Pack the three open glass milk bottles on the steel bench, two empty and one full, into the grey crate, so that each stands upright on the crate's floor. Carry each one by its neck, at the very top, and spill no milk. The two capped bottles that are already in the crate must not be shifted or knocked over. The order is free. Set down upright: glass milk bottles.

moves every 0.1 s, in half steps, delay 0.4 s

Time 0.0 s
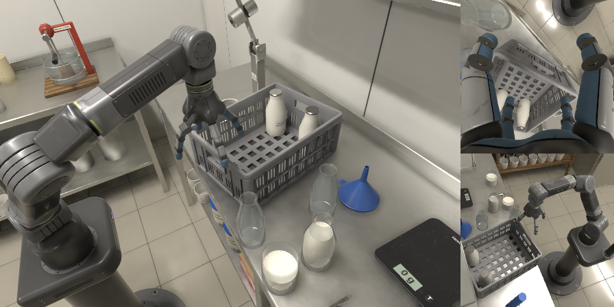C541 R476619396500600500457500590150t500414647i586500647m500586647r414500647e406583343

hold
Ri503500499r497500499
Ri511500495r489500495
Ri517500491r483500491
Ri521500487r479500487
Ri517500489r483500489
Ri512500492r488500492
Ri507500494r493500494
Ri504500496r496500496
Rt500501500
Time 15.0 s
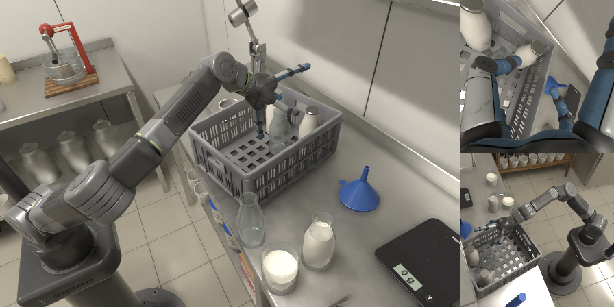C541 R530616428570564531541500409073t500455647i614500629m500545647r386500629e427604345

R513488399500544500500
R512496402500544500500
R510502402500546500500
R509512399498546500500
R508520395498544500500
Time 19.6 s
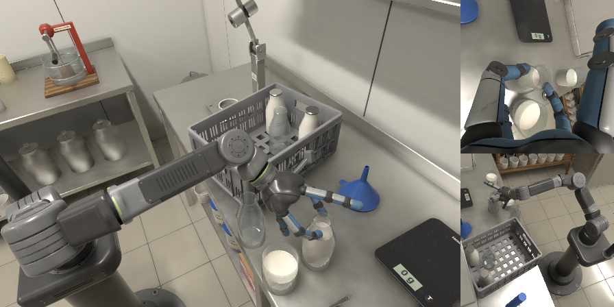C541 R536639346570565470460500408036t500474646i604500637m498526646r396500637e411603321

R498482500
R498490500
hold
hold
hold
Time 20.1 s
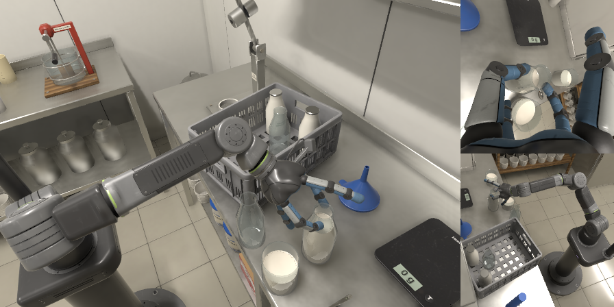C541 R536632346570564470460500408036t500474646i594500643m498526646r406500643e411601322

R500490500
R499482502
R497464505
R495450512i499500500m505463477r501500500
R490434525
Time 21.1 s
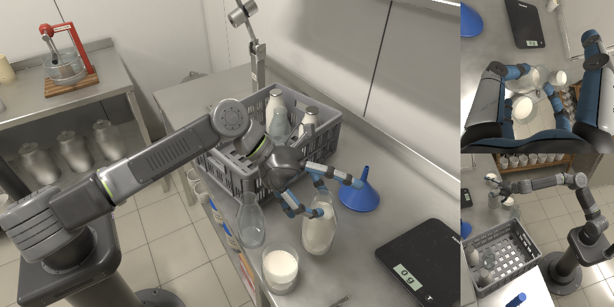C541 R535622348570564470460500408036t500474646i591500645m500526646r409500645e411598325

R462418592500490500500
R460424595500488500500
R459430599500484500500
R458438602500482500500
R457448606500482500500e494476543
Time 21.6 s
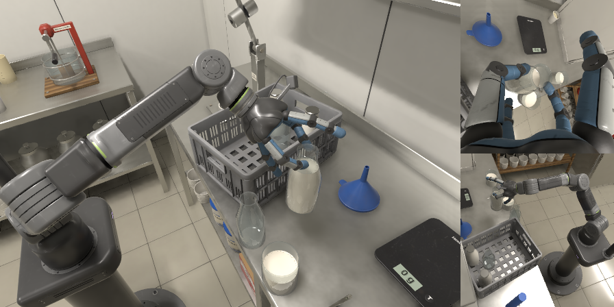C541 R528603366571564472463500407036t500474646i589500646m500526646r411500646e411591334

R458460608500484498500e494478543
R460476607500484498500e497484538
R464494600500486500500e502490532
R472512590500488500500
R479528580500490500500
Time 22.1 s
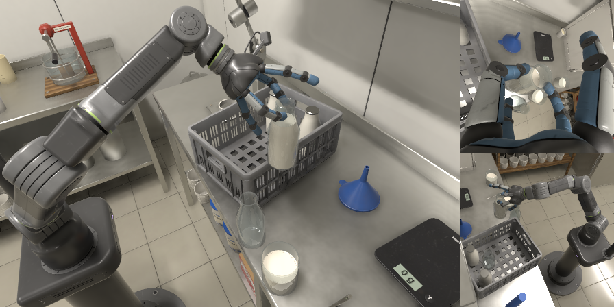C541 R519590389574565481475500403036t500474646i589500646m501526646r411500646e410586343

R486546568500492500500
R492562558500494500500
R501582545500496500500m502463478
R509596535
R514610523
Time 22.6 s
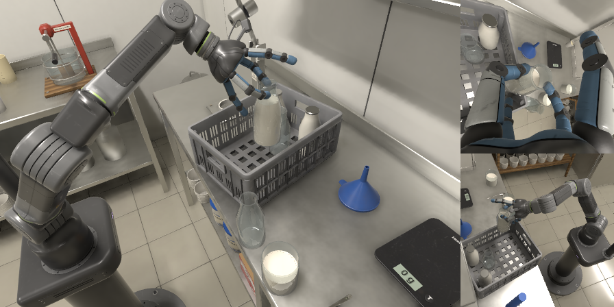C541 R513591410576564488485500401036t500474646i589500646m501526646r411500646e411584351

R516616514
R512612507
R507600504
R502582501
R500566502
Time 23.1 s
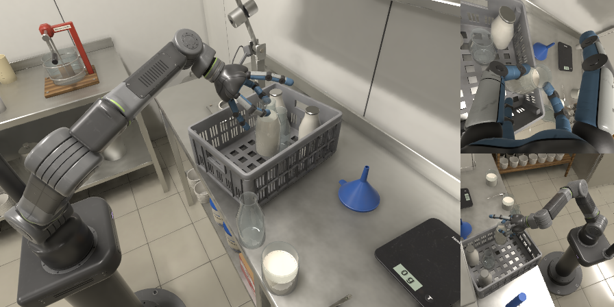C541 R514612419576564490487500401036t500474646i589500646m499526646r411500646e415587351

R498546500
R500532500
R500522500
R500516498
R498508500
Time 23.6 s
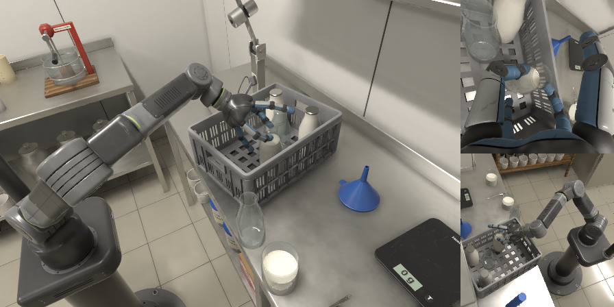C541 R516633419576564490487500401036t500474646i589500646m499526646r411500646e419592348

hold
hold
hold
R498498500
hold
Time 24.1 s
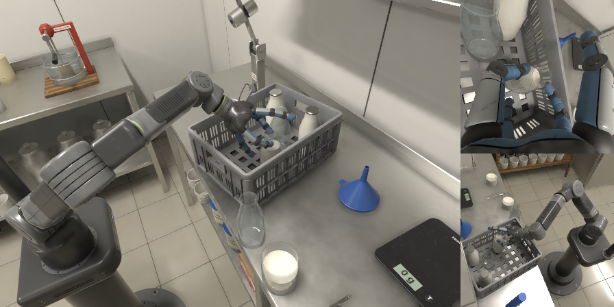C541 R516637420576564490487500401036t500474646i589500646m500526646r411500646e420593348

hold
R500498500
R500500500t500523489m501467482
Rt500510496m501485494
Rt500499500m500500501
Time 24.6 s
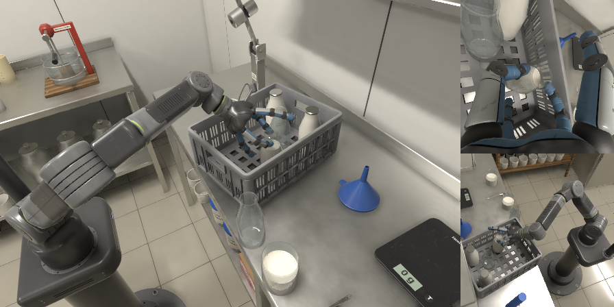C541 R516637420576564490487500401036t500474646i589500646m501526646r411500646e420593348

Rt500499500m500501500
Rt500498500m499501500
Rt500498500m499501499
Rt500496500i502500499m499503499r498500499
Rt500492500i513500493m500509499r487500493
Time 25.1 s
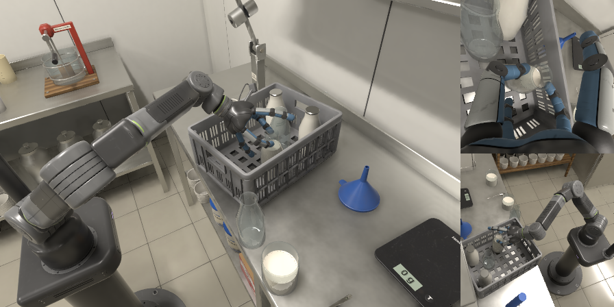C541 R516637420576564490487500401039t500472646i589500646m501528647r411500646e420593348

Ri519500489m500509499r481500489
Ri519500488m500506499r481500488
Ri512500491m500502500r488500491
R501496498t500493500i508500493m500505500r492500494
R501488498t500492501m500507501r495500496
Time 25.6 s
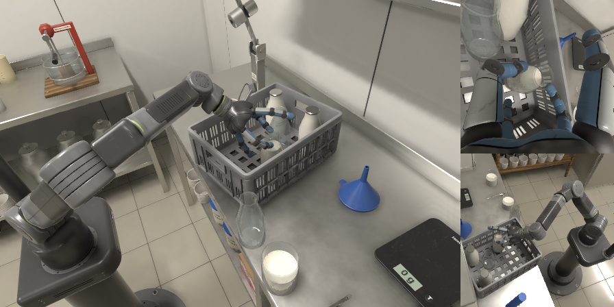C541 R516637420576564490487500401052t500466646i596500642m500534647r404500642e420593348

R500468498i504500497
R497448497
R494426485r499500499
R491412471500498500500
R483406451500490500500
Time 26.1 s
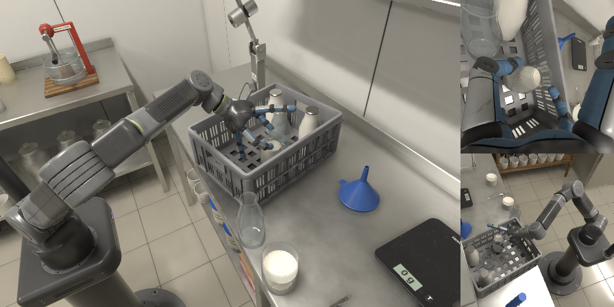C541 R516636419576564490487500401069t500457647i613500630m500543647r386500630e420593348

R476408432500482500500
R472422416500472500500
R471440412500464500500
R473466410500458500500
R472484414500456500500e462562386
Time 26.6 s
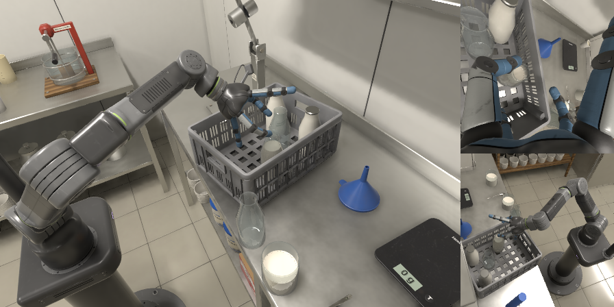C541 R514618413576564493490500400073t500456647i615500629m500545647r386500630e415589345

R474502414500456500500
R474514416500456500500
R475526411500458500500
R475538409500458500500
R474546406500464500500e443568430
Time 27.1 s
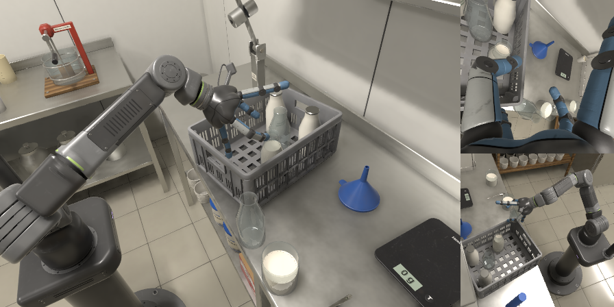C541 R507608395575564515520500402073t500456647i615500629m500545647r387500630e403594322

R475552403500472500500e424534445
R478550413500484500500e418508461
R482546428e431502474
R485534450e451496486
R490524468e467492494
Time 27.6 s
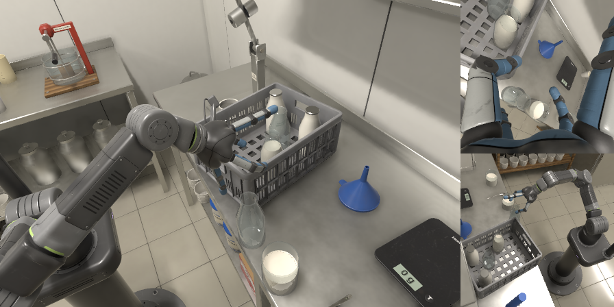C541 R501616375567564537549500413073t500456647i615500629m500545647r387500630e395613302

R496512483e481492499
Re494496500
hold
hold
R500504500
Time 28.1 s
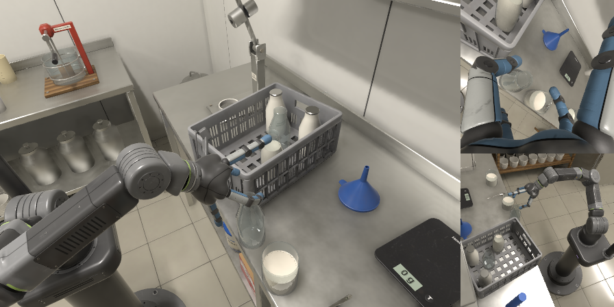C541 R497624362565564541553500415073t500456647i615500629m500545647r387500630e380614296

R498512500
R498524500
R496534501t500503500m500497500r499500499
R498546500t500504499m500494499e485500498
R498554500t500511497i497500502m500485496r501500501e482490501
R500554498t500504500i500500499m500496500r498500498e484490500
